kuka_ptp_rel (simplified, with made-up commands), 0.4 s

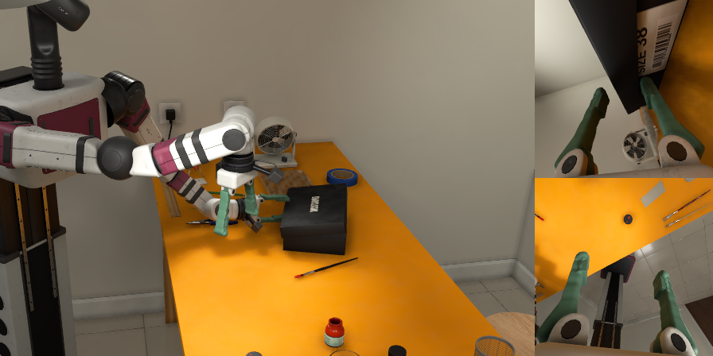R joints 87 -4 32 -164 112 -152, 535 50 1102, 0 0 -100, 0 -100 0, 100. L joints -13 35 48 -98 -40 68, 307 631 829, 56 82 -14, -8 -11 -99, 52. Torso joints 810. Camera 1253 -1008 1761, -48 78 -40, 84 53 3

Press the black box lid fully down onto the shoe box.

R: PTP_REL {A1 0.08, A2 0.01, A3 -0.21, A4 0.02, A5 -0.12, A6 -0.03}
L: PTP_REL {A1 -0.66, A2 0.77, A3 3.16, A4 3.76, A5 0.63, A6 -3.93}
